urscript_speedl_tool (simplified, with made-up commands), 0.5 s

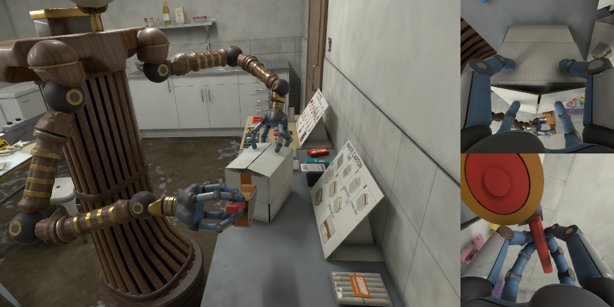R -15 492 663, 99 0 -17, -9 -86 -51, 12, tips 0 -18 175, 28 2 179, 21 14 171, -9 -4 170. L 138 568 1205, -24 86 -45, 91 36 20, 126, tips 0 72 179, 72 0 179, 0 -73 179, -75 -1 179. Base. Camera 1544, -3 43 90, 100 7 0

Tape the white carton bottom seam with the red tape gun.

right: speedl(in_tool([-0.001, 0.000, 0.000, 0.00, 0.00, 0.00]), a=5)
right: rq_move(254)
right: set_thumb([0.000, 0.000, 0.000])
right: set_index([0.000, 0.000, 0.000])
right: set_middle([0.000, 0.000, 0.000])
right: set_ring([0.000, 0.000, 0.000])
left: speedl(in_tool([0.004, -0.056, 0.022, -0.11, -0.10, -0.25]), a=5)
left: rq_move(94)
left: set_thumb([0.000, 0.000, 0.000])
left: set_index([0.000, 0.000, 0.000])
left: set_middle([0.000, 0.002, 0.001])
left: set_ring([0.005, 0.003, 0.000])
set_base([0.000, 0.000, 0.000])
